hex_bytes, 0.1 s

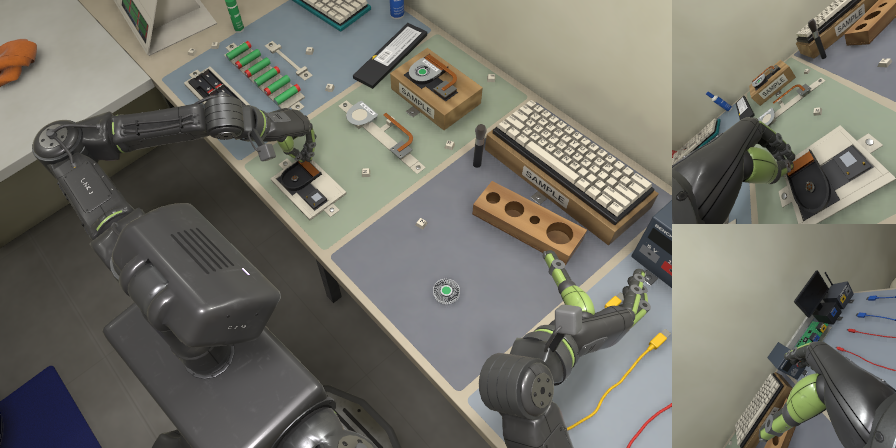R 248 781 399, 15 24 96, 95 24 -20, 96, tips 15 -12 123, 21 106 124, 4 106 125, -13 107 122, -28 104 102. L -189 1021 816, 9 100 0, -81 7 -58, 0, tips 15 -43 124, 24 -52 125, 6 -51 125, -10 -41 61, -21 -40 55. Base. Camera 1067, -10 84 53, 99 12 0

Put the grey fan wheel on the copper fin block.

8008008008008008000008008008008008008008008008008008008008008008007F97F47FE863860818FFF800800800800800800800800800800800800800800800800800800
